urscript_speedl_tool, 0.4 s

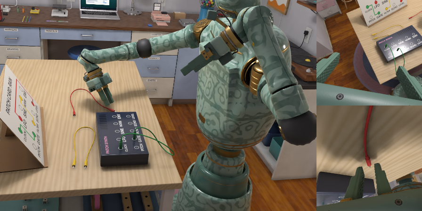R -143 763 1401, 50 82 -28, 50 0 87, 21. L 133 377 929, -68 73 7, 37 26 89, 110. Base. Camera 1604, 5 48 88, 99 -10 0

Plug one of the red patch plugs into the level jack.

speedl(in_tool([0.000, 0.001, 0.000, 0.04, 0.00, 0.07]), a=5) # right
rq_move(206) # right
speedl(in_tool([0.000, 0.000, 0.000, 0.00, 0.00, 0.00]), a=5) # left
rq_move(0) # left
set_base([0.000, 0.000, 0.000])
